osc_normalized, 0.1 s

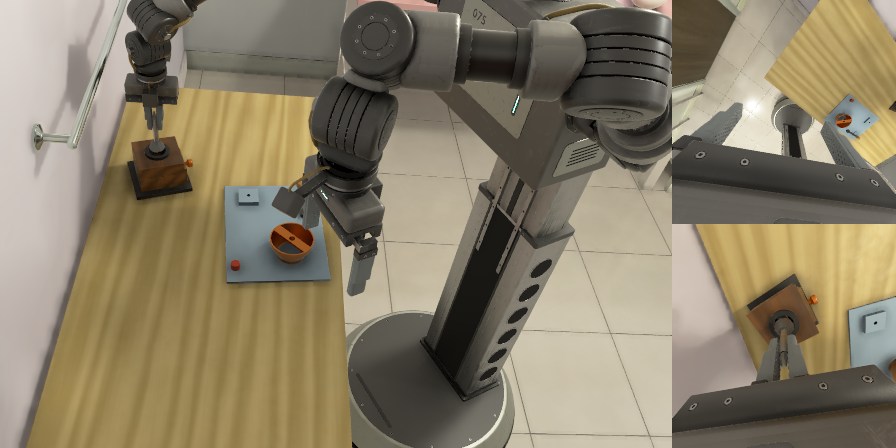R 572 -547 169, 1 0 -100, -90 43 0, 11. L 581 252 554, 0 0 -100, 0 -100 0, 110. Base. Camera 921 727 1194, -41 -57 -71, -87 48 11

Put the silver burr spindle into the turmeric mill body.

[0.002, 0.001, -0.016, 0.000, 0.000, 0.000, 1.00, 0.000, 0.000, 0.000, 0.000, 0.000, 0.000, -1.00, 0.000, 0.000, 0.000]
